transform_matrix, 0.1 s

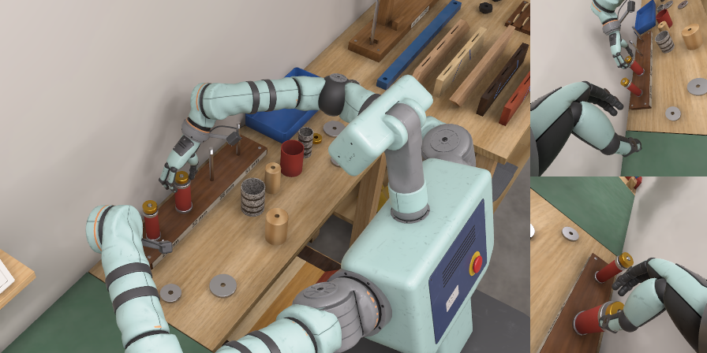R 607 32 127, 1 0 -100, 25 97 0, 39, tips 9 11 104, 18 62 105, 3 62 105. L 488 301 252, 0 1 -100, -64 77 1, 49, tips 12 -9 105, 18 -70 106, 3 -70 105. Base. Camera -168 885 1350, 38 -58 -72, -82 -57 3
right matrix: -0.967 0.255 0.006 0.607 0.255 0.967 -0.002 0.032 -0.006 0.000 -1.000 0.127; gripper: 0.039; thumb: 0.009 0.011 0.104; index: 0.018 0.062 0.105; middle: 0.003 0.062 0.105
left matrix: -0.766 -0.643 -0.005 0.488 -0.643 0.766 0.005 0.301 0.000 0.007 -1.000 0.252; gripper: 0.049; thumb: 0.012 -0.009 0.105; index: 0.018 -0.070 0.106; middle: 0.003 -0.070 0.105
base: 0.000 0.000 0.000

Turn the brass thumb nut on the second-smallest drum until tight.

right matrix: -0.967 0.256 0.003 0.589 0.256 0.967 -0.002 0.013 -0.003 -0.002 -1.000 0.128; gripper: 0.032; thumb: 0.016 0.018 0.105
left matrix: -0.765 -0.644 -0.004 0.487 -0.644 0.765 0.005 0.303 0.000 0.006 -1.000 0.252; thumb: 0.013 -0.008 0.105; index: 0.018 -0.071 0.106; middle: 0.003 -0.071 0.105
base: 0.000 0.000 0.001
